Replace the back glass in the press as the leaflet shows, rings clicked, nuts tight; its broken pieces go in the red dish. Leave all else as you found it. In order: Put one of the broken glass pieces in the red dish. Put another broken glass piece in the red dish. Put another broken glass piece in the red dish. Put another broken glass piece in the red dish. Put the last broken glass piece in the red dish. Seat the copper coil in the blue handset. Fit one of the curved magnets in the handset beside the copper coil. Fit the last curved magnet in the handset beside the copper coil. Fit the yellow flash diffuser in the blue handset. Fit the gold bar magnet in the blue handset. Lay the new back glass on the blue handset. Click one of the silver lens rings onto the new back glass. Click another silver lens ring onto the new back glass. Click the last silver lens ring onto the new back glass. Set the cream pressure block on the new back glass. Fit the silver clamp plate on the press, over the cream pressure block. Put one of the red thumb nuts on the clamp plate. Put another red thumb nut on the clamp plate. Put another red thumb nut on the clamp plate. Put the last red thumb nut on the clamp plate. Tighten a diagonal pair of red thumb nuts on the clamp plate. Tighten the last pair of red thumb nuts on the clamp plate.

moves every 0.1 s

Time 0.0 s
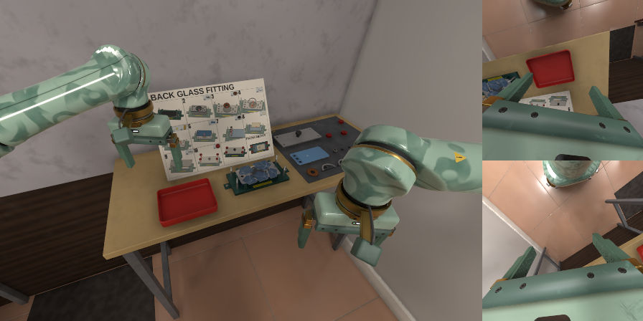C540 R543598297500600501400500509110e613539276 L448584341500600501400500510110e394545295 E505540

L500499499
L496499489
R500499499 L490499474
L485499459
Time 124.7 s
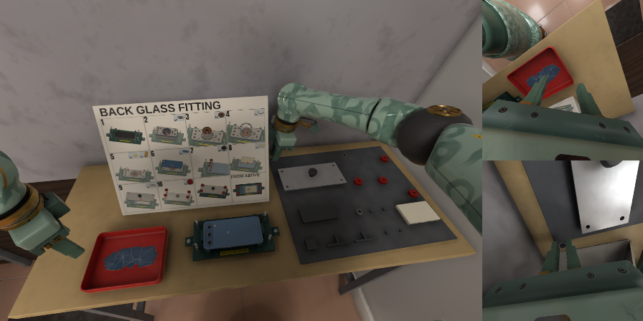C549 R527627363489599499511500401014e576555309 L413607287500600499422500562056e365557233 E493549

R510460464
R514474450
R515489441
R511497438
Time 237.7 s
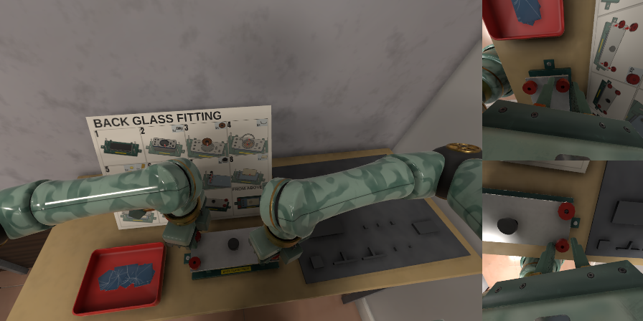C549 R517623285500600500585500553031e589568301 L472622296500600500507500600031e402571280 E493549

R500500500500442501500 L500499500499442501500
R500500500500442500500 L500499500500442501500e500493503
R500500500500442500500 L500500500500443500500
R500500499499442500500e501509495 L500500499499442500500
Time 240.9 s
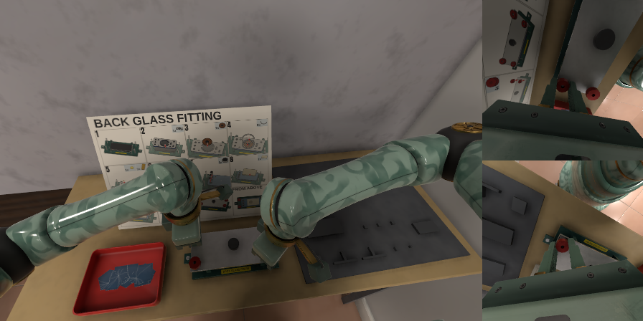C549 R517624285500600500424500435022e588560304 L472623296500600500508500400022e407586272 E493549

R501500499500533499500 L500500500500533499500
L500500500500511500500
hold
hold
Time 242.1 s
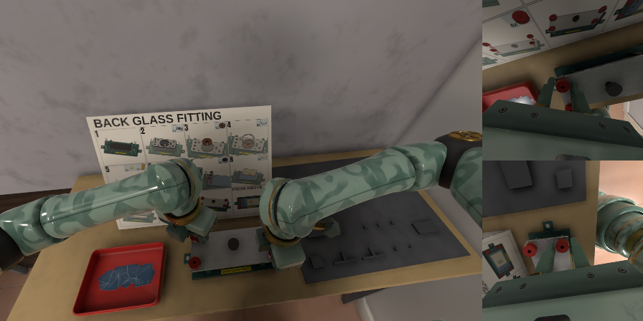C549 R517624285500600500533500406031e588563303 L473623296500600500596500472031e403579276 E493549

R500500500500442501500 L500500500499442501500
R500500499500441500500 L500499500499442501500e498491505
R500499500500442500500 L500499500500443500500
R500500500500442500500 L500500499500442500500
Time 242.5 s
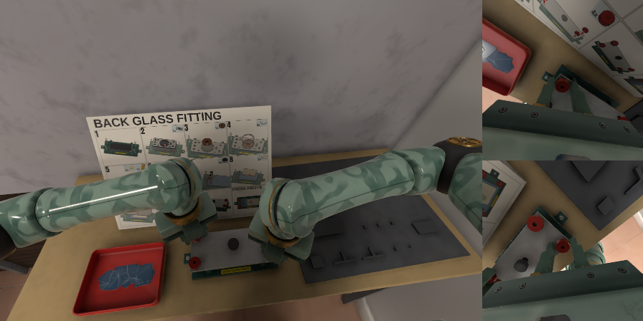C549 R517624285500600500590500457031e588566302 L473623296500600500588500547031e402575278 E493549

R501500499500442501500e502508496 L500499499499442501500
R500499500499442501500 L500499500499442501500e499492504
R500500500499442500500 L500500500500442501500
R500500499500442500500 L500499500500442500500
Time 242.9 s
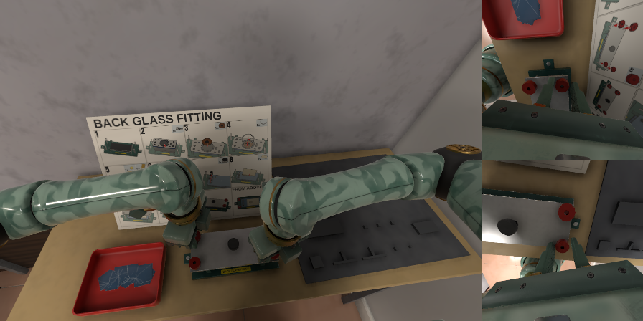C549 R517624285500600499590500544031e589568300 L472623296500600500518500598031e402571280 E493549

R500500499500442501500e502509496 L500499499499442500500
R500500500500442501500 L500500499499442500500
R500500500500442501500 L500500500499442501500e500493503
R500499499500442500500 L500499500499442501500
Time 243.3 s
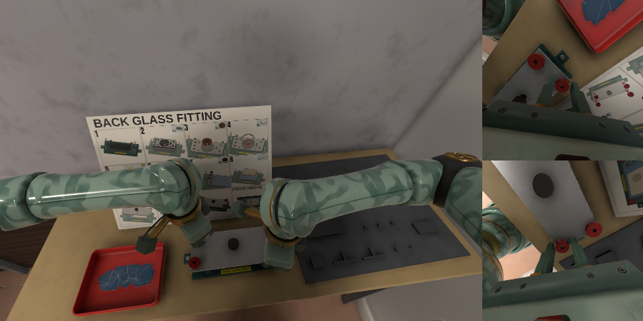C549 R517624285500600500511500599031e589572298 L472623296500600500426500568031e401567282 E493549

R500499500500442500500 L500499499500442500500
R500500500499447500469e501510495 L500500499500447500469
R500500499499467500500 L500500500500467500500
L500499500500489500500
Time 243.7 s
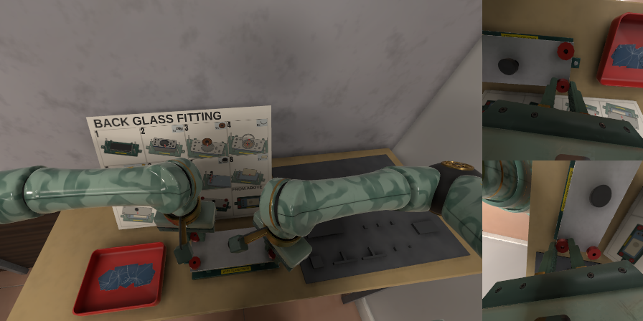C549 R517624285500600500442500581023e589575297 L472623296500600500400500501023e401564284 E493549

hold
R500500499500504500500 L500499500500504500500
R500500500500525500500 L500499500500525500500e500506498
R500500500500547500500 L500499500500548500500
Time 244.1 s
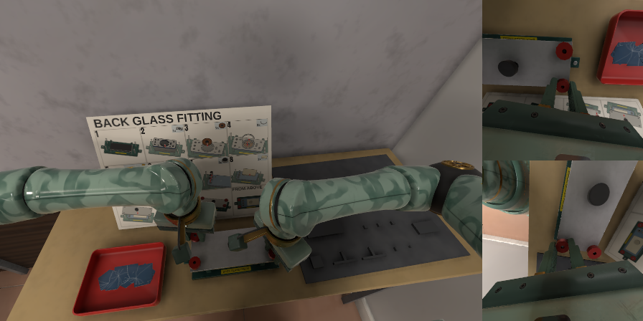C549 R517623285500600500455500589023e589574297 L473623296500600500401500516022e401565283 E493549

R500500500501556500500 L500499500500557499500
R500500500501558499500 L500499500500558499500e500510496
R500500500501558499500e500495503 L500499500501558499500
R500500500501558500500 L500499500501557499500
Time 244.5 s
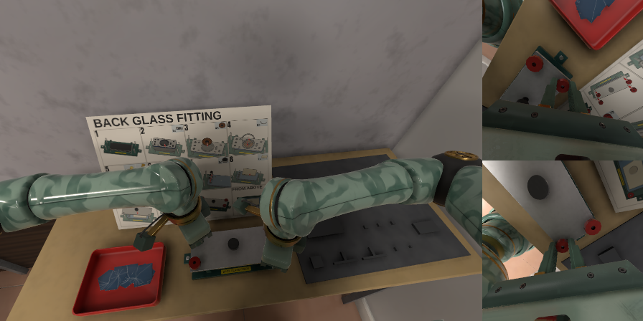C549 R517623285500600500540500592023e589571299 L473623296500600500450500587023e402569282 E493549

R500500500501558500500 L500499500501558499500
R500500500500557499500 L500499500500558499500e501510496
R500500500500558499500 L500499500500558499500
R500500500501558499500e499495503 L500499500501558499500
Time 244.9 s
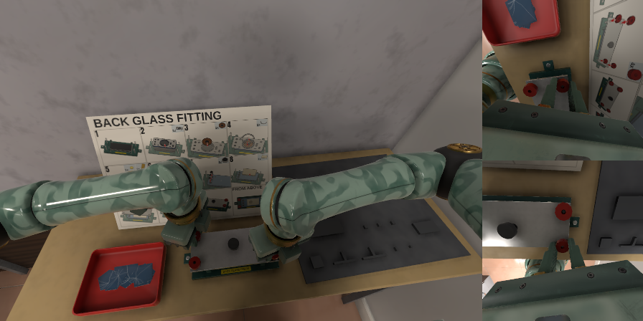C549 R517623285499600499597501526023e589567301 L472623296500600500537500593022e402572280 E493549

R500500500501558499500 L500499500501558499500
R500500500501557499500 L500499500501557499500e502510495
R500500500500558499500 L500499500501558499500
R500500500500559499500e498495503 L500499500501558499500
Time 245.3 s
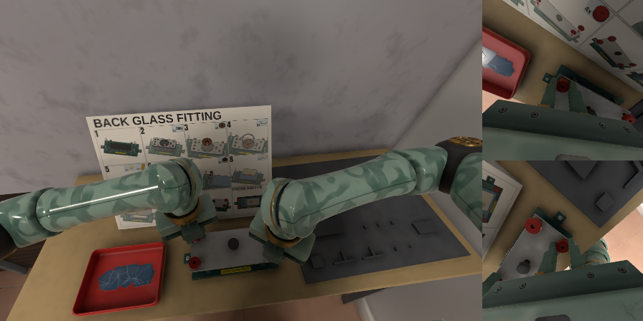C549 R517623285499600500581501441022e589565302 L472623296500600500596500530022e403576278 E493549

R500500500500558499500 L500500500501558499500e503511493
R500500500500558499500 L500500500501559499500
R500500500500558499500 L500500500500558499500e503512493
R500500500500558499500 L500500500500557499500
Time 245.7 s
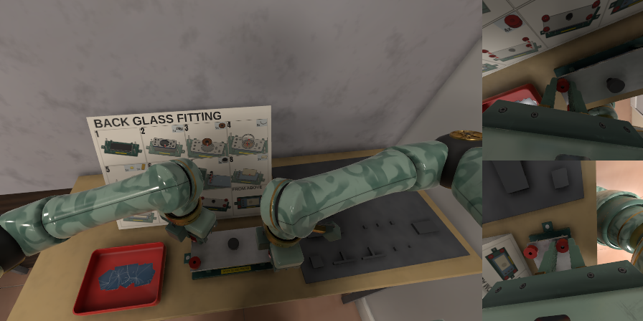C549 R517624285499600500504500400022e588562303 L473623296499600500583500444022e405581276 E493549

R500500500500558499500e498496503 L500500500500558498500
R500500500500559499500 L500500500500558498500e504513491
R500500500500558499500 L500500500500558499500
R500500500500553500500 L500500500500554499500e505512492
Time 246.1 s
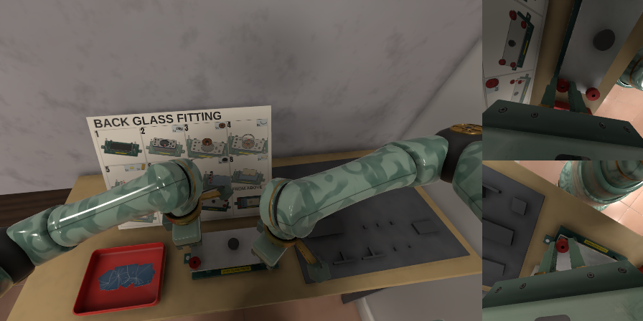C549 R517624285500600500424500435022e587560304 L473623296500600500508500400022e406586273 E493549

R500500500500533500500 L500500500500533499500
hold
hold
hold
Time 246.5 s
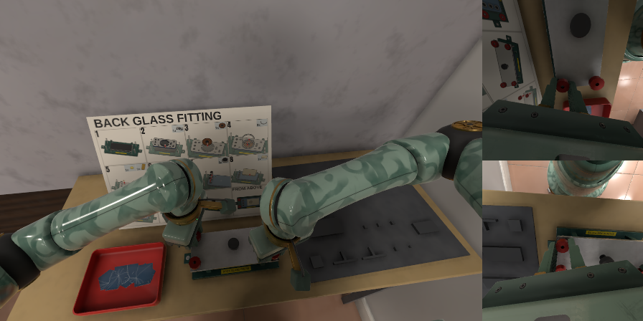C549 R517624285500600500409500460022e587559305 L473623296500600500479500402022e407588272 E493549

R500500500500475500510 L500500500500475500510
R500500500500450500509 L500499500500450500509e494491506
R500500500500443500500 L500499500500443500500
R500500499500443500500e501508497 L500499499500443500500
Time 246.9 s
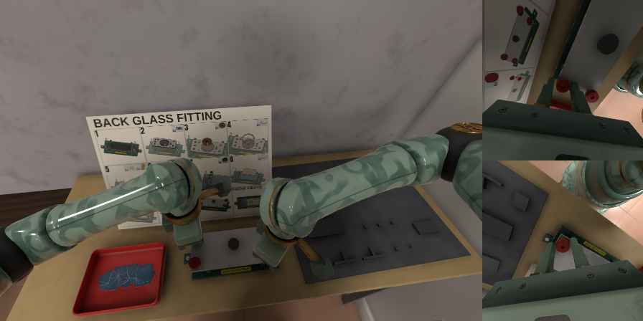C549 R517624285500600500447500415031e587560304 L473623296500600500537500407031e405584274 E493549

R500499499500442500500 L500500499499442501500
R500499499499442500500 L500500499499442501500e497490506
R501500500499442500500 L500499500500442500500
R500500500500442501500 L500499500500442500500
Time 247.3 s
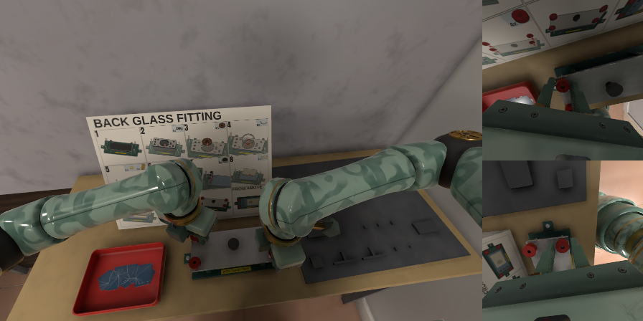C549 R517624285500600499534499406031e588563303 L473623296500600500596500472031e404579276 E493549

R500500499500442501500 L500500499499443501500e498491505
R500500499500442500500 L500500499499442501500
R500500500500442500500e501508496 L500499500500442500500
R500499500500442501500 L500499500500442500500
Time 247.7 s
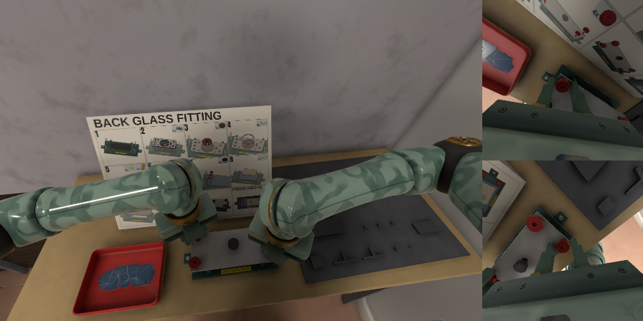C549 R517624285500600500595500468031e588566302 L472623296500600500582500557031e402575278 E493549

R500500499500443501500 L500499499499442501500e499492505
R500500500500442501500 L500500499499442501500
R500500500500442500500 L500500500500442500500
R500499500500442500500 L500499500500442500500
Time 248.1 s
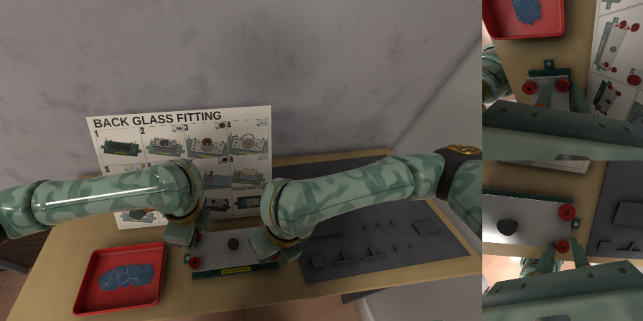C549 R517624285500600500584500553031e589568300 L472623296500600500506500600031e402571280 E493549

R500499499499442500500e501509495 L500499499499443500500e500493503
R501500499499442501500 L500499500499443500500
R500500500500443501500 L500500500499442501500
R500500500500443501500 L500500499499442501500
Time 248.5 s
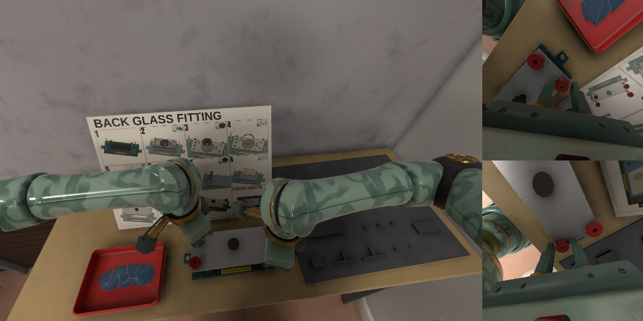C549 R517624285500600500511500599031e589572298 L472623296500600500426500567031e401567282 E493549

R500500499500442500500 L501499499500443500500e500494503
R500500499500446500469 L500499500500447500469
R500499500500467500500 L500500500500467500500
R500500500500489500500 L500500500500489500500
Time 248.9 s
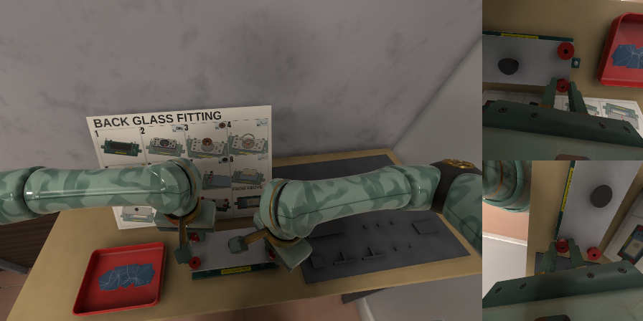C549 R517624285500600500442500581023e589574297 L473623296500600500400500501023e401564284 E493549

hold
R500500500500505500500 L500500500500504500500
R500500500500526500500 L500500500500525500500
R500500500500547500500e501496502 L500500500500547500500e500508497
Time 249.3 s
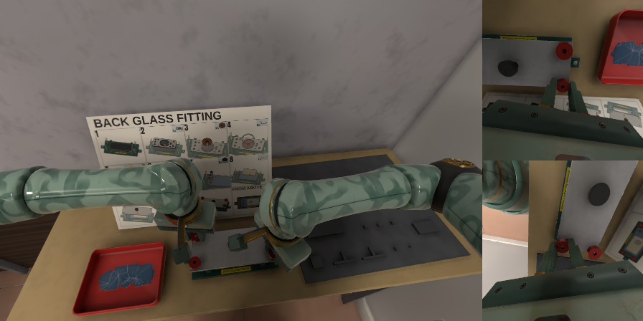C549 R517624285500600500455500589023e589573298 L473623296500600500401500516022e401564283 E493549

R500500500500556500500 L500500500500556499500
R500500500500557500500 L500500500500557499500
R500500500501558499500e500494503 L500500500500558499500e500510495
R500500500501559499500 L500500500500559499500
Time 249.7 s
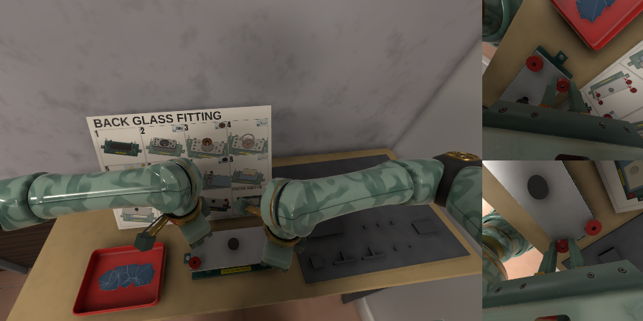C549 R517624285499600500540500592023e589571299 L473623296500600500449500586022e402568282 E493549

R500500500501558499500 L500500500501558499500
R500500500500557499500 L500500500501557499500e501510495
R500500500500558499500e499495503 L500500500501558499500
R500500500501558499500 L500500500501558499500
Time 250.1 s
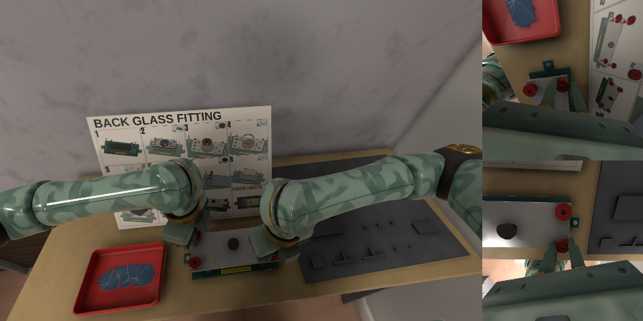C549 R517624285500600499597501525023e589568301 L473623296500600500536500593022e402572280 E493549

R500500500501558499500 L500500500501558499500e501510495
R500500500501558499500 L500500500501558499500
R500500500500558499500e498495503 L500500500501557499500e502511494
R500500500500558499500 L500500500501558499500
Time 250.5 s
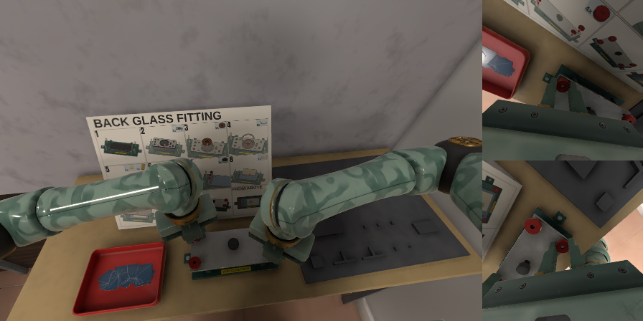C549 R517624285499600500580501441022e589565302 L472623296500600500595500530022e403576278 E493549

R500500500500558499500 L500500500501559499500
R500500500500558499500e498495503 L500500500500558499500e502512493
R500500500500558499500 L500500500500557499500
R500499500500558499500 L500500500500558498500
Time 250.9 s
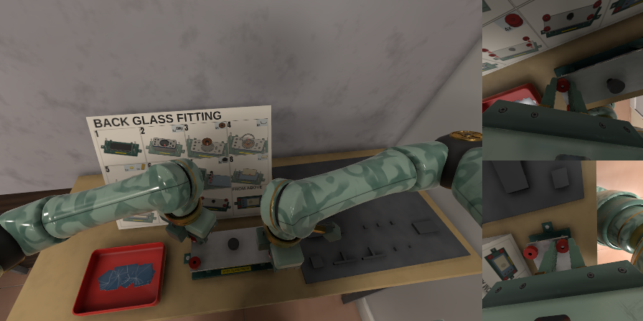C549 R517624285499600500504500400022e588562303 L472623296499600500583501445022e404581276 E493549

R500499500500558499500e498495502 L500500500500559498500e503513491
R500499500500558499500 L500500500500558499500
R500499500500558499500 L500500500500557499500e505513492
R500499500500555499500 L500500500500554499500
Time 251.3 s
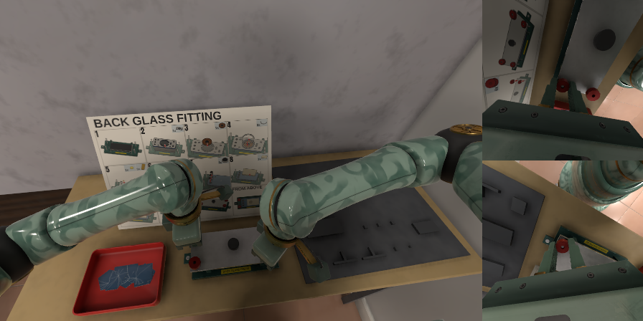C549 R517624285500600500432500427022e587560304 L472623296500600500519500402022e406586273 E493549

R500499500500533500500 L500500500500533499500
hold
R500499500500501500500
L500500500500500500500
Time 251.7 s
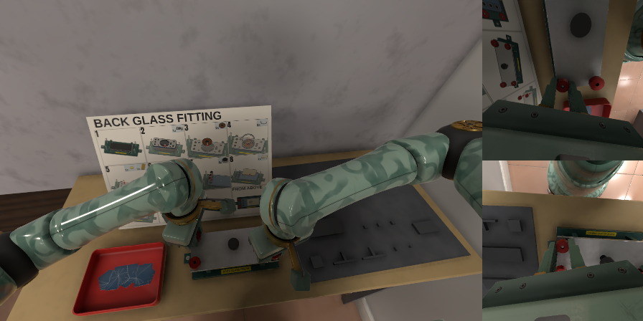C549 R517624285500600500408500460022e587559304 L473623296500600500479500402022e407587272 E493549

R500499500500496500510 L500500500500496500510
R500499500500475500509e500505498 L500500500500475500509
R500499500500453500500 L500500499500453500500
R500500499500444500500 L500499499500445501500e495490506
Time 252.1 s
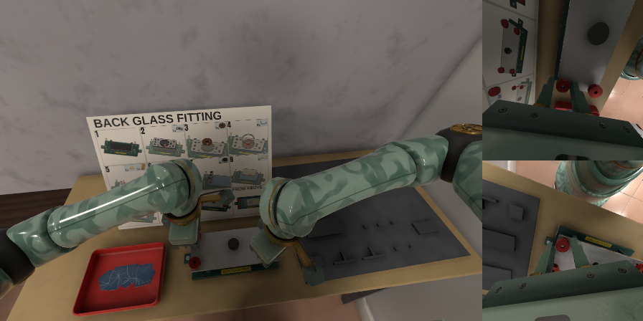C549 R517624285500600500430500429031e588560304 L473623296500600500516500401031e406585273 E493549

R500500499500442500500 L500499499500442501500
R500499499500442501500 L500499500500441500500
R500499499499442501500 L500499500499443500500e496491505
R501500499500442500500 L500500499499443500500
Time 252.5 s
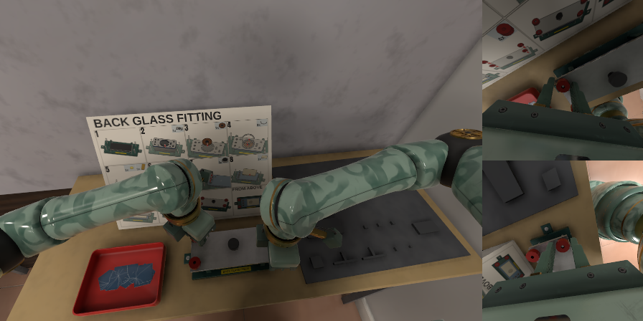C549 R517624285500600500512500401031e588562303 L472623296500600500587500451031e404580276 E493549

R500500500500443500500 L501500499500442501500
R500500500500442500500e501508497 L500499500500442501500e498490505
R500500500500441500500 L500499500499442500500
R500500500500443501500 L500500499499443500500
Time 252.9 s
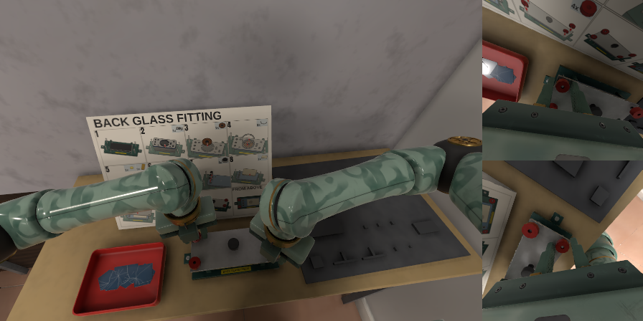C549 R517624285500600500585500448031e588565302 L473623296500600500593500538031e403576278 E493549

R500500500500443501500 L500500499500443501500e499492504
R500500499500441500500 L500499500500442501500
R500499499500442500500 L500499500499442500500
R500499500499443501500e502509495 L499500500499442500500
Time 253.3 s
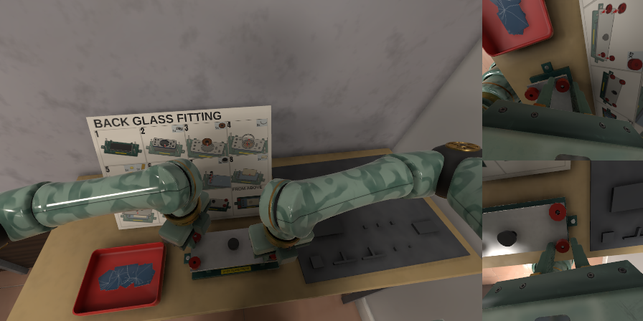C549 R517624285500600500594500533031e588567301 L473623296500600500529500596031e402572280 E493549

R500500500499442501500 L500499500500442501500
R501500499500442501500 L501499499500442501500e500493504
R501500499500442500500 L501499499499442500500
R500500500500442500500 L500500500499443500500
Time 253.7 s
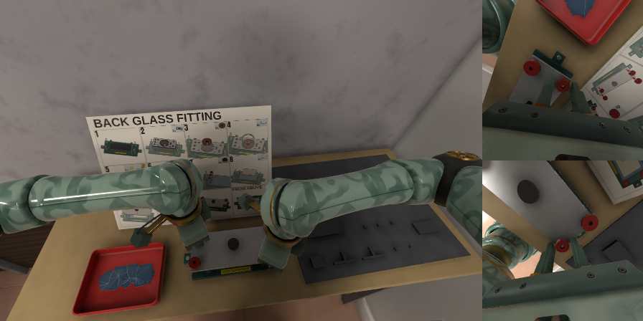C549 R517624285500600500533500594031e589571299 L473623296500600500443500582031e401568282 E493549

R499500500500442501500 L499500500499443500500
R500499500500443501500e501509495 L500499499499442500500e500494502
R500499499500446500469 L500499499500446501469
R500500499500466500500 L500500499500467501500
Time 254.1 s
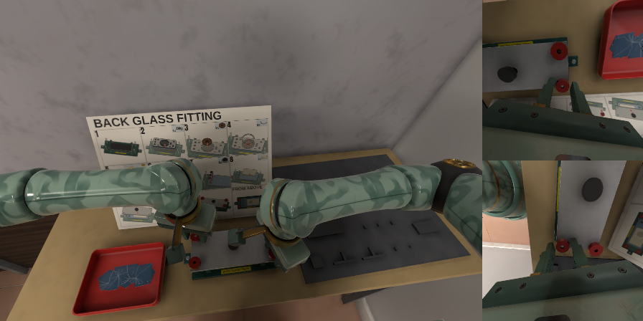C549 R517624285500600500449500586023e589574297 L472623296500600500400500510030e401564283 E493549

L500499500500489500500
R500500499499499500500
R500500499499504500500 L500499500500504500500
R500500500500525500500 L500499500500525499500
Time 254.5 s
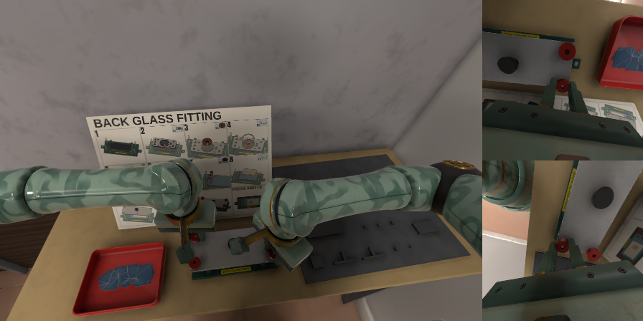C549 R517624285500600500443500582023e589574297 L473623296500600500400500502023e401564284 E493549

R501500500501547499500 L500499500500547499500
R501500500501556499500e500495503 L500500500501556499500e500510496
R501500500500558499500 L500500500501558499500
R500500500500558499500 L500500500501558499500e500510495
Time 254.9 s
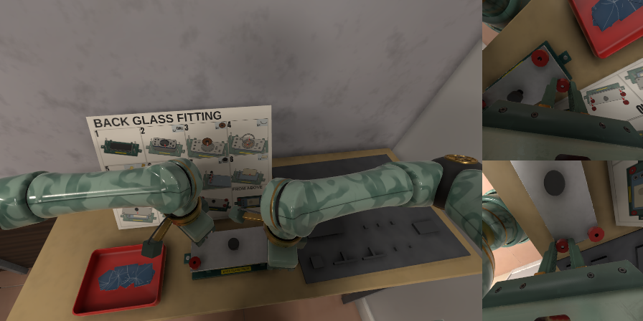C549 R517624285499600500508500600023e589571299 L473623296500600500424500565023e402567282 E493549

R500500500501558499500 L500500500500558499500
R500500500501558499500 L500500500500558499500e501510495
R500500500500559499500e500495502 L500500500501559499500
R500500500500558499500 L500500500501558499500
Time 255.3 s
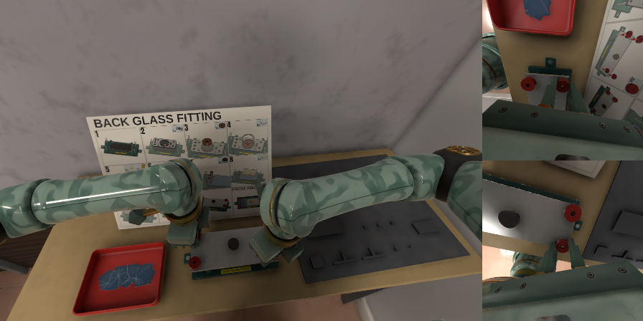C549 R517624285500600500583501556023e589569300 L473623296500600500504500600022e402571280 E493549

R500500500501558499500 L500500500501557499500
R500500500501558499500 L500500500501557499500e502511495
R500500500501558499500e499496503 L500500500501558499500
R500500500500558499500 L500500500501558499500
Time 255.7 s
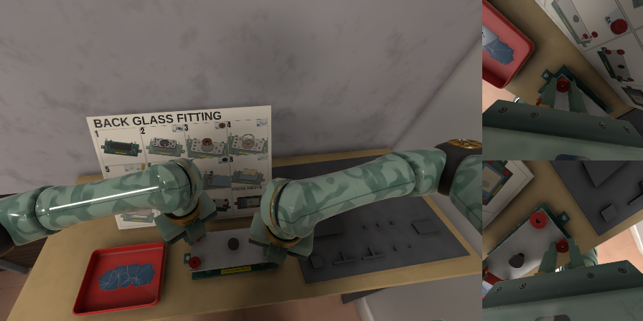C549 R517624285499600500592501460022e589566301 L473623296500600500586500551022e403575278 E493549

R500500500500558499500 L500500500501558499500e502511494
R500500500500557499500 L500500500501558499500
R500500500500558499500e498495503 L500500500501558499500
R500500500500558499500 L500500500501558498500
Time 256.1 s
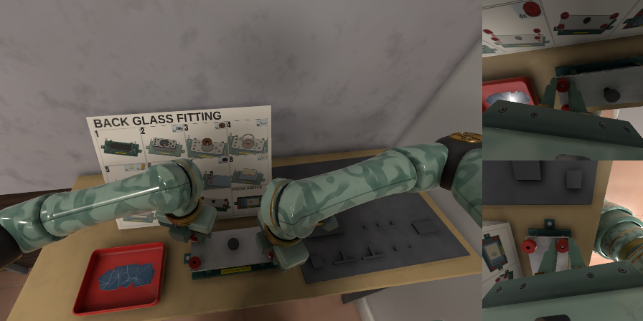C549 R517624285499600500526500403022e588563303 L472623296499600500593501464022e404579277 E493549

R500500500500558499500 L500500500500558498500e503513492
R500500500500558499500 L500500500500558499500
R500500500500558499500e498496502 L500500500500558499500
R500500500500558499500 L500500500500558499500e505513492
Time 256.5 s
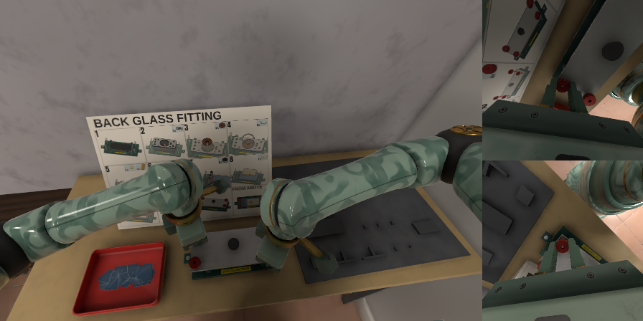C549 R517624285500600500440500420022e588561304 L473623296500600500529500404022e405584274 E493549

R500500500500553499500 L500500500500553499500
R500500500500533500500 L500500500500533499500
R500500500500512500500 L500500500500511499500
hold
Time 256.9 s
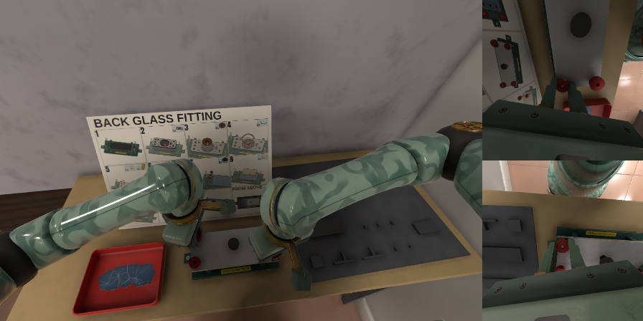C549 R517624285500600500408500460022e588559304 L473623296500600500479500402022e407587272 E493549

hold
R500500500500475500510 L500500500500475500510
R500500500500450500509 L500500500500450500509e496492505
R500500500500442500500 L500499500500442500500
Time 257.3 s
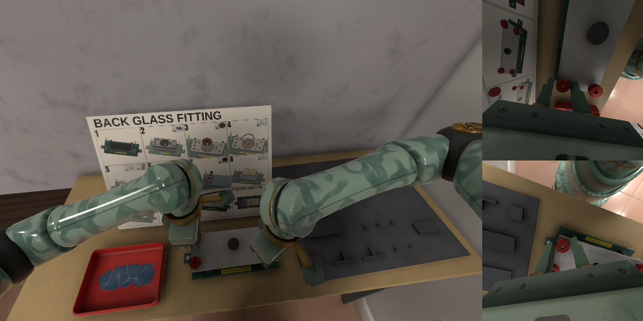C549 R517624285500600500422500437032e588560304 L472623296500600500505500400033e406585273 E493549

R500500499500441500500e501508497 L500499499499442500500
R500499499500441500500 L500499499499442501500
R500500500500442500500 L500499499500442501500e497491505
R500500500500442501500 L500500500500442500500
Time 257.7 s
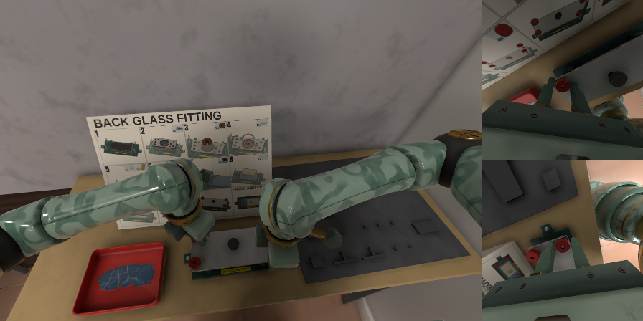C549 R517624285500600500512500401031e588563303 L472623296500600500587500451031e404580276 E493549

R500499500499442501500 L500500500500442500500
R500500499500442500500 L500499500499442501500
R500500499500443500500e501508497 L500499499499443501500e499492504
R500499500500442500500 L500500499500443500500
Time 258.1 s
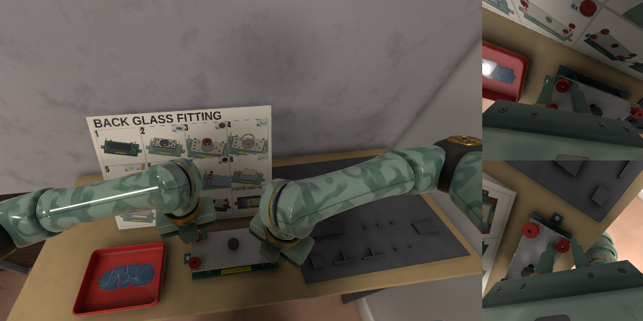C549 R517624285500600500585500447031e588565302 L472623296500600500593500537031e403576278 E493549

R501500500500442501500 L500500499500442500500
R500500500500442501500 L500499500499441501500
R500500500500442501500 L501499500499442501500e500491505
R500500499500442500500 L501499500500442500500
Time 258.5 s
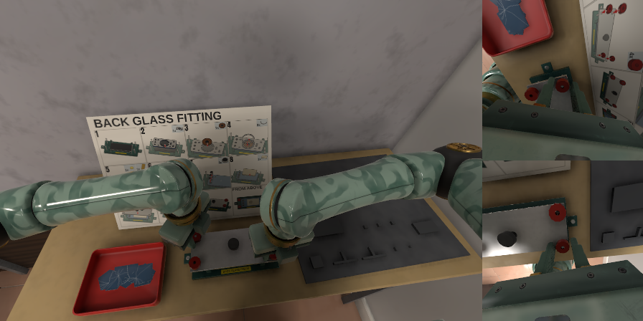C549 R517624285500600500594500533031e589568300 L473623296500600500529500596031e402572280 E493549

R500500499500442500500e500508497 L500500500500442500500
R500499500500442500500 L499500499499443500500
R501500500499442501500 L500499499499443501500
R500500499499443501500 L501499500499442501500e500493503
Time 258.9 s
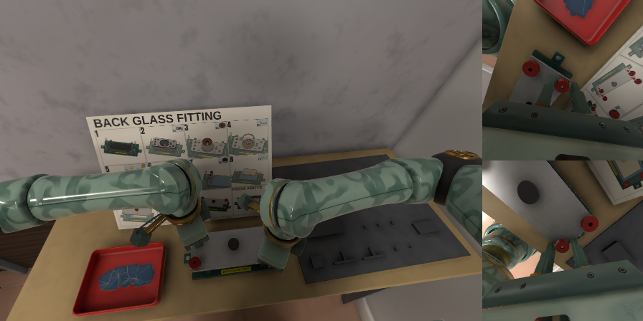C549 R517624285500600500543500590031e589571299 L472623296500600500453500588031e402567282 E493549

R500500499500442500500 L500499500500442500500
R500499500500442500500e500509496 L500500499500442500500
R500500500499446501469 L500500499499446500469
R500500499500466501500 L500499500499466500500
